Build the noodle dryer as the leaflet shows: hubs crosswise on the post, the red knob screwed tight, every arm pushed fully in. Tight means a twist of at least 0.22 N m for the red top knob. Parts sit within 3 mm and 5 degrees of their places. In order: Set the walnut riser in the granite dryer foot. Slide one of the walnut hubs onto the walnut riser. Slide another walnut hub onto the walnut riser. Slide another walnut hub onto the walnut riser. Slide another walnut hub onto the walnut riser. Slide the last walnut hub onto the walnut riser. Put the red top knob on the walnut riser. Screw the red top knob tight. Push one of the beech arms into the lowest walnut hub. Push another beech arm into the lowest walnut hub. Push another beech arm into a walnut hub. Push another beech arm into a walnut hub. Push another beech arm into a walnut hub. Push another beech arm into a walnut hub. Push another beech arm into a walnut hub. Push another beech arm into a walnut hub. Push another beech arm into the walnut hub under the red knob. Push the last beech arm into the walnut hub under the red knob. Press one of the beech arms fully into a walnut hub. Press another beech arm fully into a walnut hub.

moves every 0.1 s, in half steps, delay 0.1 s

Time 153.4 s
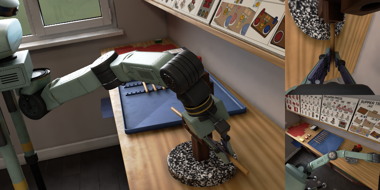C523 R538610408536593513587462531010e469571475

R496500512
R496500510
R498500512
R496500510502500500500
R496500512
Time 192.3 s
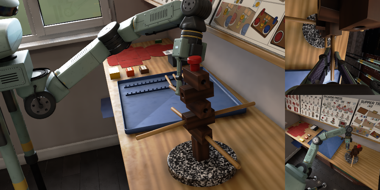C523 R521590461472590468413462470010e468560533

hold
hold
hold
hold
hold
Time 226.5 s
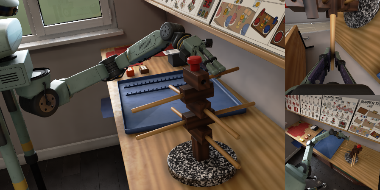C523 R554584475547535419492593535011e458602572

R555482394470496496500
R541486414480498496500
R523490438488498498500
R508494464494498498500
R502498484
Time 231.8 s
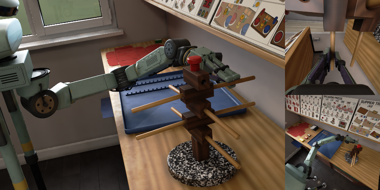C523 R553582450548520415489598517011e467610561

hold
R500500500
hold
hold
R494498512
R490496526
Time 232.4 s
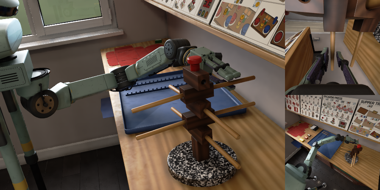C523 R552582450548520415489598517024e467610561

R492494544502498502500
R495498560504496504500
R497506582510492508500
R499516604518488514500
R499522622520484518500
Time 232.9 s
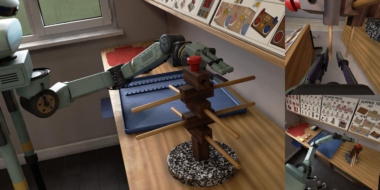C523 R551582466551527419484596522024e459607572

R499530628520484520500
R499536626518484522500
R499538628516484522500
R497540628512486520500e460498534
R497542626510486520500
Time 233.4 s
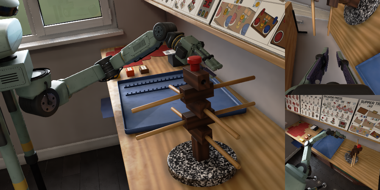C523 R550591501555549433463587532024e445603584

R497544624510484522500
R497542622510482522500
R497542624508482522500
R495544624506480522500
R495548624506478522500
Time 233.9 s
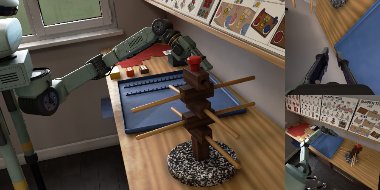C523 R548602535554564445441575530024e435602590

R497546622504478524500
R497546620504478524500
R497550622504476524500
R495552622504474526500
R495548620506472526500e510488494
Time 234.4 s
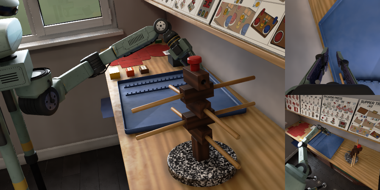C523 R547615569548577458421559517024e432599591

R497544620510468530500
R497540616512464534500
R497528600516464536500
R497518578518468532500
R502510550516478522500
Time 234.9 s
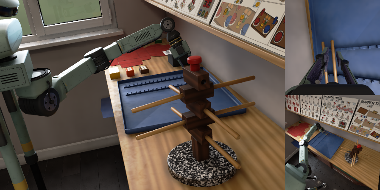C523 R545626599533592478405532494024e443590584

R504506528510488514500
R504502512506494506500
hold
hold
hold
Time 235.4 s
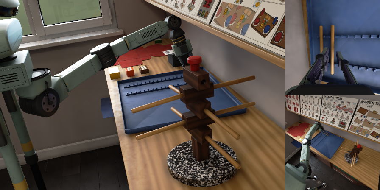C523 R545627604526596486404524487024e447588581

R504512498
R508522496
R508526496
R506520496
R504512498
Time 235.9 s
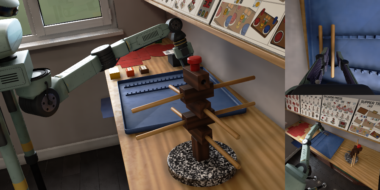C523 R546631604526596486404524487024e448591581

R502504498
hold
R500500500500500500476
R500500500
hold
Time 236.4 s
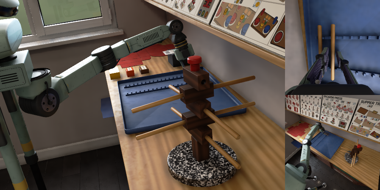C523 R547632604526596486404524487021e448591580

hold
R500498500
hold
hold
hold
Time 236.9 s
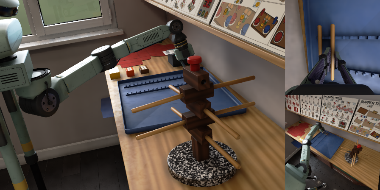C523 R547632604526596486404524487011e448591581

hold
hold
R500488500
R500478500500498496500
R500478496504492484500
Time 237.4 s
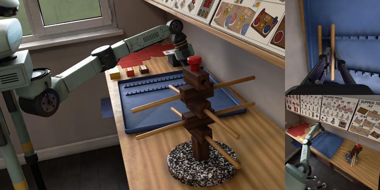C523 R547630604526595486404524487011e447590581

R498482490508486472500
R494474472510482468500
R492462448512480468500
R491446420514478476500
R489436402514478486500
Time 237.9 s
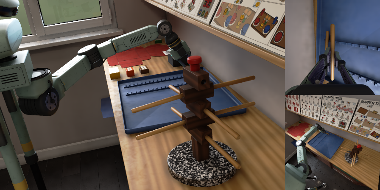C523 R546622595550587502416549477011e426587593

R487436392514482492500e496442488
R485438390510484496500
R483438386508484496500
R483440382508486498500e534460468
R483444384506490498500e552494470
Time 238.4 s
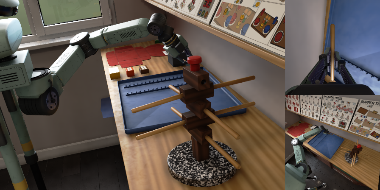C523 R542605565554581521424558470011e428572587

R483448386502492498500e556498468
R479450386500492500500e564498461
R477450382500494502500e562484451
R475450378498498504500e555466442
R473452382494500508500
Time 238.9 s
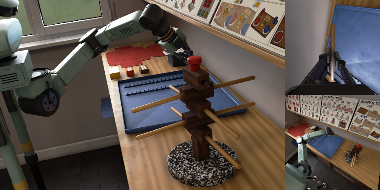C523 R537591533553581526427559466011e444568576

R469452382490502510500
R467454382488506512500
R463456384484508516500
R457454382480512522500
R453456382478514526500
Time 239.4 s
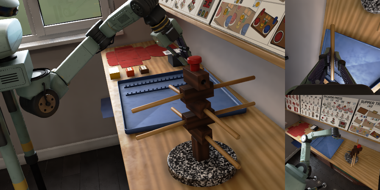C523 R528578501544589514419546463011e454559559

R453460388476514526500
R457468402478514524500
R463474416482512520500
R479484442488506512500
R490492466494502506500
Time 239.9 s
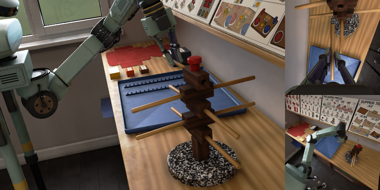C523 R516568474525596492408522467011e461556544

R496498484
R500500494
hold
R500500500
hold
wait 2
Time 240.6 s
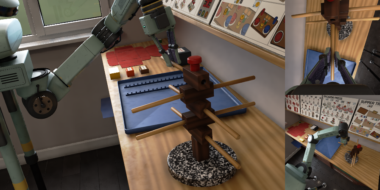C523 R516568470524597491408520467011e462556543

R502500496
R504500492
R504500488
R504500488
R504500490
R504500490
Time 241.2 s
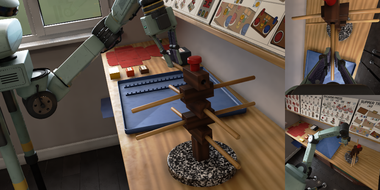C523 R517568468524597491408520467011e463555540

R502502488
R502502488
R504500488498500498500
R504500490
R504500490
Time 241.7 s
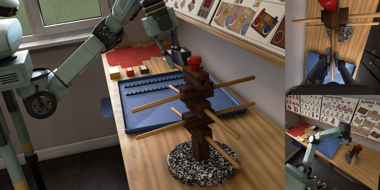C523 R518568465525596490408520467011e463555538

R504500488
R504500488
R504500490498502500500
R504500490
R504500488
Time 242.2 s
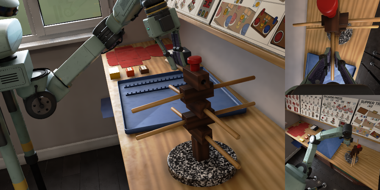C523 R519568462524596489408520467011e464555536

R502500488
R502502492498500498500
R500502498494500498500
hold
R500500498
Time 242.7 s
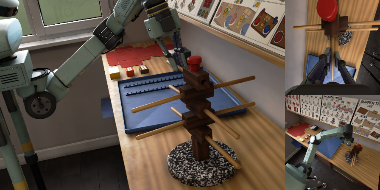C523 R519569461525596487408520467011e465556536

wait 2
R500500498
R500500500
hold
R500500500500500500513
hold
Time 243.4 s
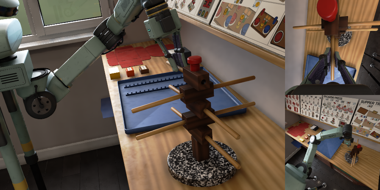C523 R519569461525596487408520467011e465556536

R500500498
hold
hold
hold
hold
hold
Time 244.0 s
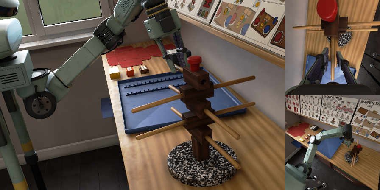C523 R519569460525596487408520467024e465556536

R496486504
R492474508
R486470522500504500500
R482476542504512500500
R475480570508528498500
